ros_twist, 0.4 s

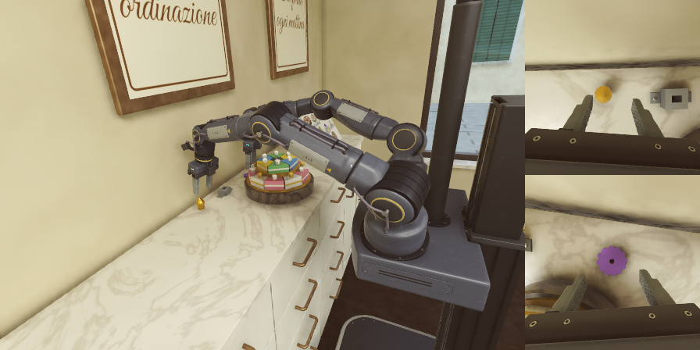R 707 -232 68, 12 3 -99, 23 -97 0, 76. L 732 93 84, 29 -3 -96, -11 -99 0, 56. Base. Camera 43 816 516, 46 -80 -38, -88 -47 -8

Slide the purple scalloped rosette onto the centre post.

right_twist: {linear: {x: 0.026, y: 0.012, z: -0.031}, angular: {x: 0.00, y: 0.00, z: 0.00}}
right_gripper: {position: 0.076}
left_twist: {linear: {x: 0.021, y: 0.034, z: -0.016}, angular: {x: 0.00, y: 0.03, z: 0.20}}
left_gripper: {position: 0.056}
cmd_vel: {linear: {x: 0.000, y: 0.000}, angular: {z: 0.000}}
